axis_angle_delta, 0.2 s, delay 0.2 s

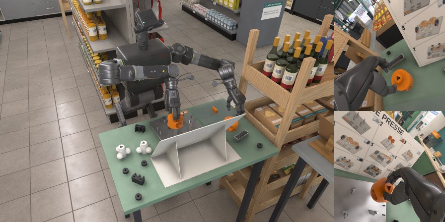R 446 -17 164, 0 -1 -100, 93 -37 0, 26, tips 15 27 124, 23 67 126, 6 68 125, -10 43 56, -22 42 51. L 515 312 109, 0 0 -100, -99 -13 0, 47, tips 15 -16 124, 23 -78 125, 6 -78 125, -10 -40 66, -21 -39 60. Base. Camera 1319 -508 992, -70 35 -63, 46 89 -1

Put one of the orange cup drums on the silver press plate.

right position: 0.0 0.1 -0.9; rotation: 0.47 -0.15 -0.87 0.7; gripper: 1.1; thumb: 0.1 0.6 -0.1; index: 0.0 -0.4 -0.1; middle: 0.0 -0.2 -0.1; ring: 0.0 -0.1 0.1; little: 0.0 0.0 0.2
left position: 0.0 0.0 0.0; gripper: 4.8; thumb: 0.0 0.0 0.0; index: 0.0 0.0 0.0; middle: 0.0 0.0 0.0; ring: 0.0 0.0 -0.1; little: 0.0 0.0 0.0
